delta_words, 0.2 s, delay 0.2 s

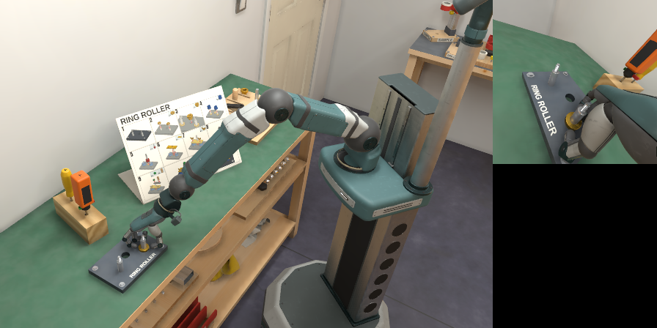R -238 1120 983, 1 97 -24, -100 0 -3, 24, tips 16 20 107, 17 73 107, 6 44 67. Base. Camera 1133, 4 62 79, 100 -7 0

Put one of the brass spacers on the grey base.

R up 2 away 1 tipaway 0 open 2t502498500i500500500m500499507
